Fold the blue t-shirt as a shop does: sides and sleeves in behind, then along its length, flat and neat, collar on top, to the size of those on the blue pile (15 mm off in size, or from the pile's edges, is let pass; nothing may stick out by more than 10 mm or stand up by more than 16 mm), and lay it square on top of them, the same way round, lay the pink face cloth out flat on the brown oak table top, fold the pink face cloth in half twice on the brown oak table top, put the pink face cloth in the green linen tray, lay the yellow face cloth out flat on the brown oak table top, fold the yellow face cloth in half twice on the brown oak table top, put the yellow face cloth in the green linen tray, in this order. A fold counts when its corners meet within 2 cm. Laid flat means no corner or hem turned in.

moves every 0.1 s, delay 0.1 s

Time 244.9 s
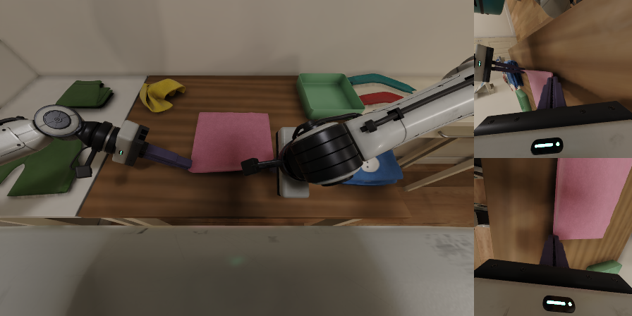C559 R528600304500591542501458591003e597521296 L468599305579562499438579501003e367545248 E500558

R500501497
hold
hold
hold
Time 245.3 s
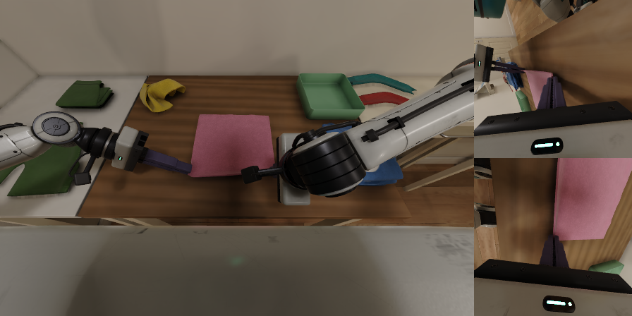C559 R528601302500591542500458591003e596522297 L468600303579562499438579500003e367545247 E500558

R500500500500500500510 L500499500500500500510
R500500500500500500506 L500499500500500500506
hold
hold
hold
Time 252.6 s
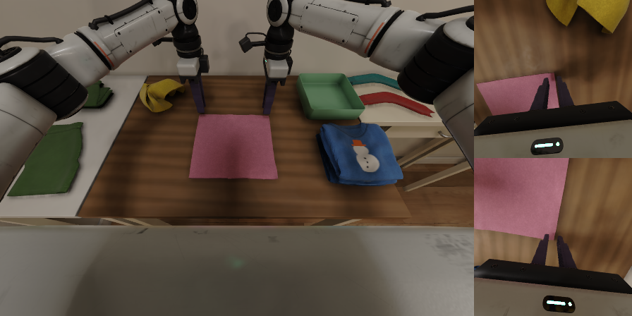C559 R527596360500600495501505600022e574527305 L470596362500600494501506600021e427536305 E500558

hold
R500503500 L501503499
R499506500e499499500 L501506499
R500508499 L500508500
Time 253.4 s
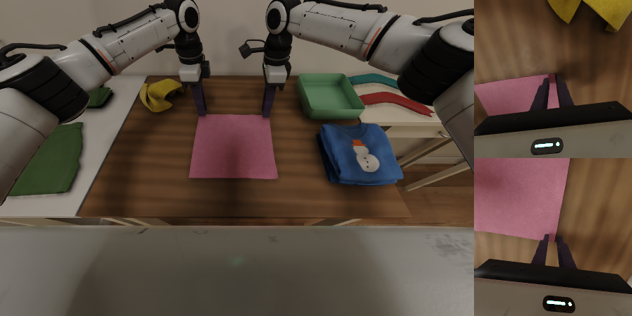C559 R527600360500600495501505600022e574528305 L470600361500600495501505600021e426538304 E500558

R500507499 L501507499
R500505499 L500504499
hold
L500500500
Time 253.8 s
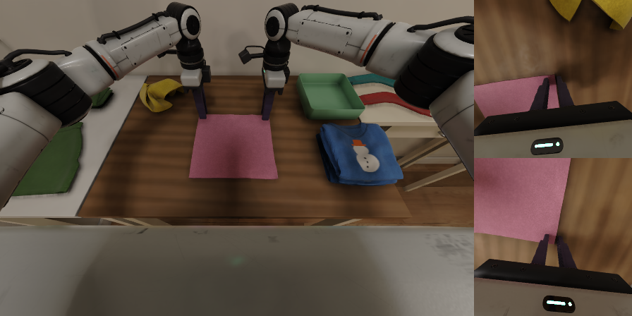C559 R527603360500600495501505600022e574530305 L470603361500600495501505600021e426539304 E500558

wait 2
R500501500 L500501500
R500503500 L500502500
R500505500 L500502500
R500505500 L500502500
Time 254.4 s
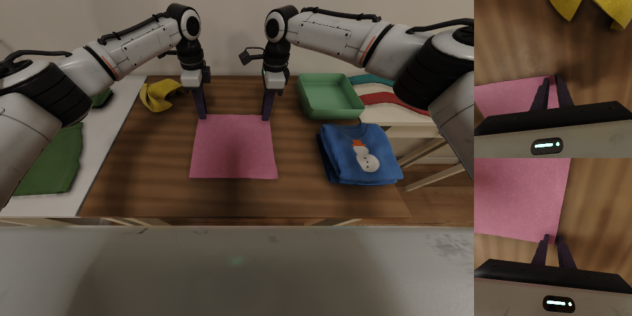C559 R527604360500600495501505600022e574530305 L470603361500600495501505600021e426539304 E500558

R500505500 L500502500
L500502500
L500503500
hold
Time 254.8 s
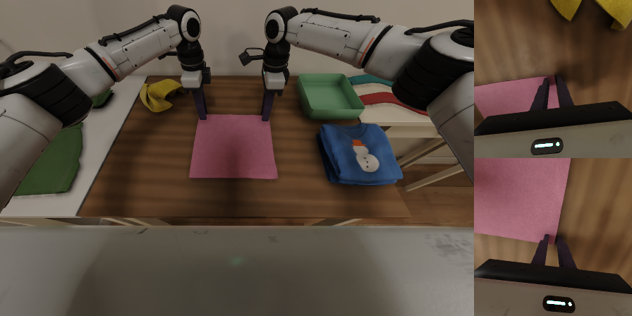C559 R527604360500600495501505600022e574530305 L470604361500600495501505600021e426540304 E500558

hold
R500505500500500500496 L500502500500500500497
R500505499 L500503499
R500505498500500500492 L500503499500500500494
R500505498 L500503499500500500494
R500505498500500500492 L500503499500500500494
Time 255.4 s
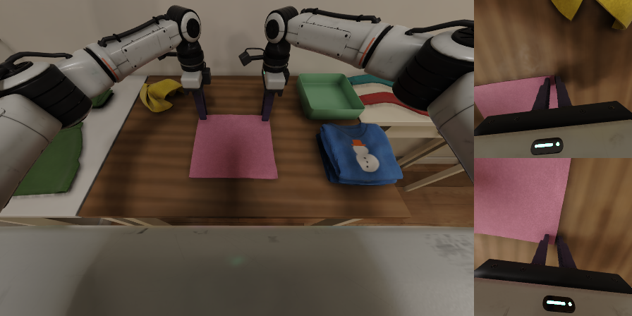C558 R527604359500600495501505600016e574530305 L470604361500600495501505600013e425540304 E500558

L500503498
R501504498500500500494 L500503498499500500496
R501504497500500500494 L500504498
L500504498500500500497
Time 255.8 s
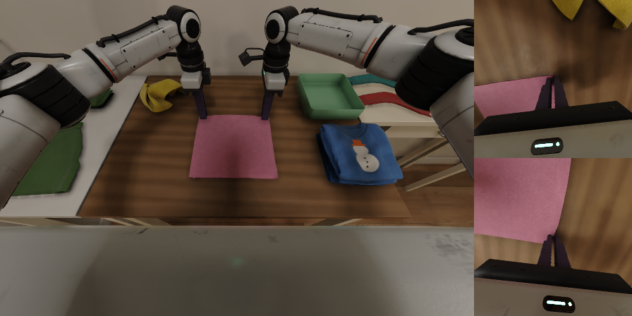C559 R527603359500600495501505600007e575530305 L471604360500600495501505600007e425540304 E500558

R501505498 L499503497
R500505497
L499504498
R501505497 L500504498
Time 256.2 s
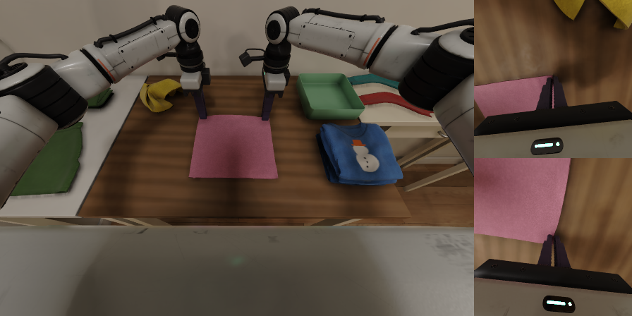C559 R527603358499600496501504600007e576530305 L470603360500600496501504600005e424540304 E500558

L500504498
hold
L499503499499500500490
R500506499
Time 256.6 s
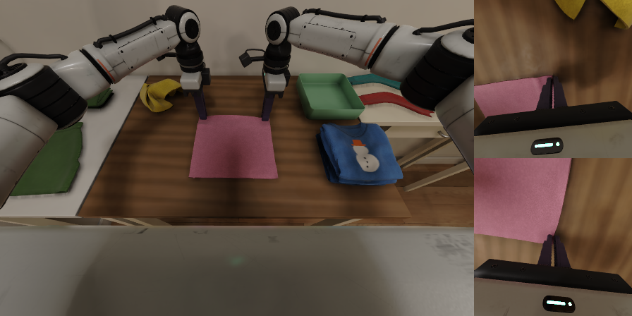C559 R527603358499600496501504600007e577530305 L471603359500600496501504600005e424540304 E500558

L499504499
hold
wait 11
R500505499 L499504499
R500501498 L499501498
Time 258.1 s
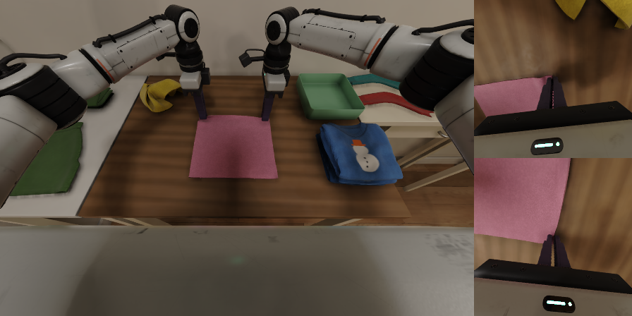C558 R527603358500600496501504600007e576530305 L470603359501600495501505600004e423540304 E500558

R500497497 L499497498
R501494498 L499494498
R501492499 L499492498
R500490498499500500495 L500491498
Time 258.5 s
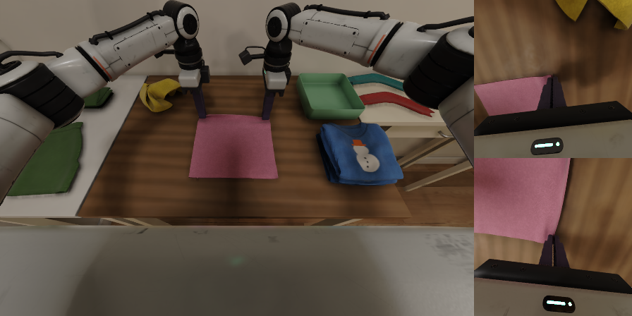C559 R527601357500600495501505600004e577529304 L470600358500600495501505600003e422539303 E500558

R500490498 L500491498
L500494498
R500499500
hold
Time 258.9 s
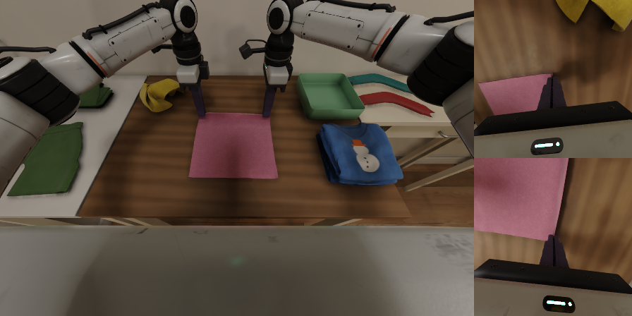C559 R527598356500600495501505600002e577528304 L470598357500600495501505600003e422538303 E500558

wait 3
R500496496501500500500 L500496497
R500492492502500500500 L500492493502500500500
R501489490503500500500 L500490490503500500500
R501490490502500500500 L499490490502500500500
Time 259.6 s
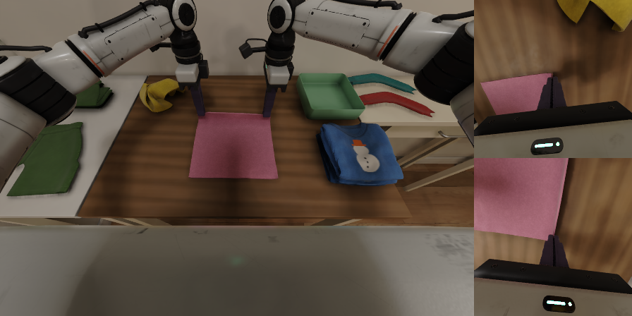C559 R527596354500600497501503600002e581526303 L470596355500600497501503600003e418537302 E500558

R500490490502500500500 L500490490502500500500
R500489489502500500500 L500490489502500500500
R500489487502500499500 L499489487502500501500
R500489487503500499500e510489495 L499488487502500500500
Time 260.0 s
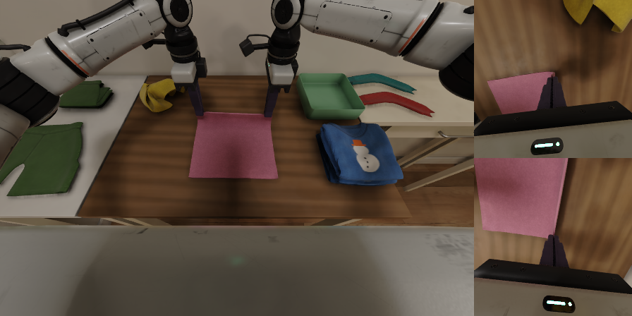C559 R527592350500600501501499600002e585524302 L470592351500600501501499600003e415537301 E500558

R500488487503500500500 L500489487503500500500
R501488486502500500500 L500488486503500500500
R501489485502500500500 L500488485502500500500
R500489485503500500500 L500489485502500500500
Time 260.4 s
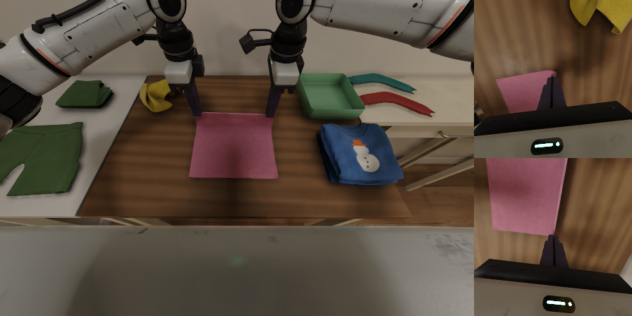C559 R527586344500600505501495600002e590519299 L470586345500600506501494600003e410535300 E500558

R500491485503500500500 L500492484503500500500e491495496
R500493483503500500500 L500493483503500500500e489493495
R500494482503500500500 L500495482503500500500
R500495481503500499500 L500495481503500500500e489493495
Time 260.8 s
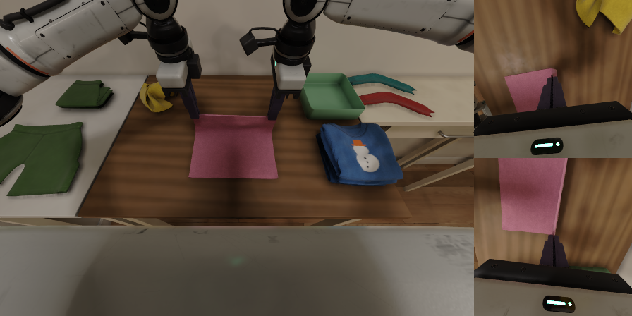C559 R527582337500599510501490599002e595517297 L470582338500599510501490599003e406533298 E500558

R500497480503500499500 L500496481503500500500e489490494
R500499480503500500500 L500499480503500500500e492492495
R500502481503500500500 L500502481503500500500
R500504482503500500500 L500504482503500500500
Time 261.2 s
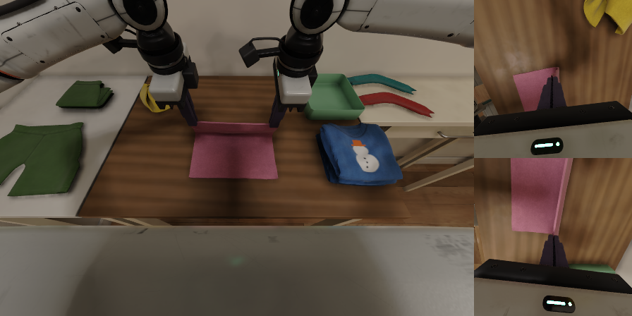C559 R527581328500599516501484599002e598515295 L470581329500599515501485599003e401530295 E500558

R500508482503500500500 L499508482503500500500
R500510482503500500500 L500510482503500500500
R500511483503500500500 L500511483503500501500
R500511484503500500500 L500511484503500501500
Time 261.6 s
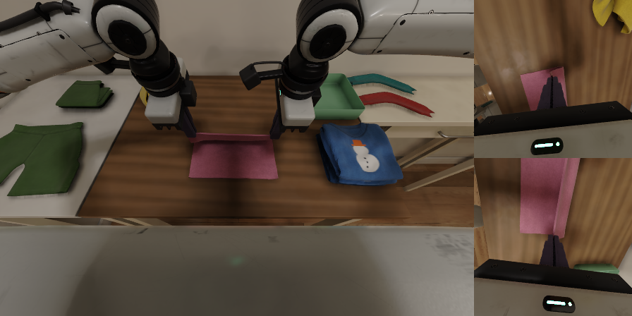C559 R527584320500598521501479598002e601516293 L470584321500598521501479598003e398532293 E500558

R500511485503500500500e502500499 L500511485503500500500
R500511485503500500500 L500511485503500500500
R500512486503500499500 L500512486503500500500
R500512487503500499500 L500512487503500500500
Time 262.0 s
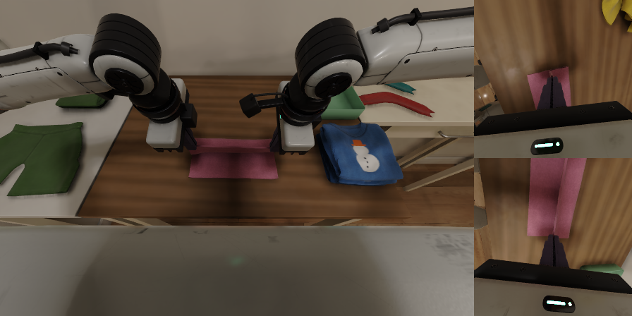C559 R527589313500597526501474597002e602516293 L470589314500597525501475597003e397534292 E500558

R500512487503500500500 L500512487503500500500
R500511487503500500500 L500512487503500500500
R500511487502500500500 L500511487502500500500
R500510488502500500500 L500510488502500500500
